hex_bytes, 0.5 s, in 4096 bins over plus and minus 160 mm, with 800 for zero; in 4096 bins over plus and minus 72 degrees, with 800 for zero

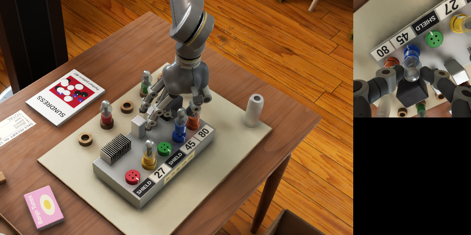R 78 956 853, 0 100 0, -97 0 -24, 21, tips 0 -24 175, 30 95 176, 0 21 177, -30 96 176. Camera 1131, 5 75 65, 100 -7 0

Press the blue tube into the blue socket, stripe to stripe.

8057FF89C7F98057F2F52800800800800800800800800800800800800
